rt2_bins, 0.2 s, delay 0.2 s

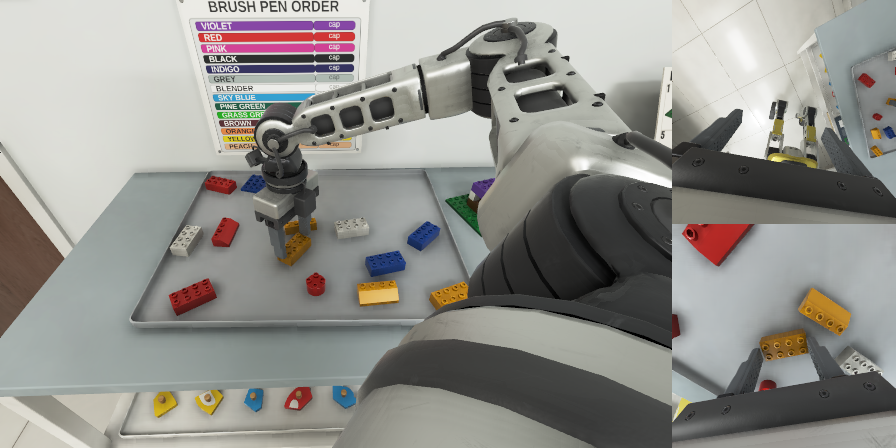R 412 -367 39, 0 0 -100, 9 -100 0, 62. L 375 153 388, 0 0 -100, 0 -100 0, 110. Base. Head -53 41. Camera 91 -68 446, 45 -61 -65, -80 -60 0

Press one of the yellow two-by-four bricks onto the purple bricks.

0 128 128 128 128 128 128 153 128 128 128 128 128 128 0 128 128 128 128 128
